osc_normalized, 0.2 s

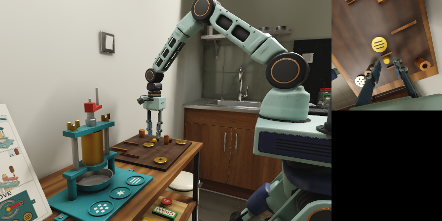R 560 -99 62, 0 0 -100, 99 -10 0, 40. Base. Camera 78 727 339, 45 -88 -17, -89 -46 1

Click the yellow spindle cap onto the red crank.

[0.000, -0.001, -0.017, 0.000, 0.000, 0.000, 0.43, 0.000, 0.000, 0.000]
